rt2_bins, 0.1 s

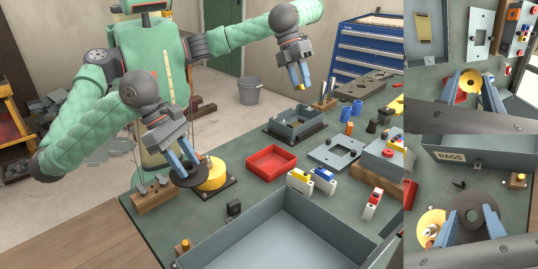R 902 -135 135, 43 31 -85, 57 -82 0, 40. L 774 299 200, 51 5 -86, 86 4 51, 35. Base. Camera 1376 -282 539, -78 31 -54, 40 91 -6

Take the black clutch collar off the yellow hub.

0 135 121 115 128 128 128 185 128 128 128 128 128 128 198 128 128 128
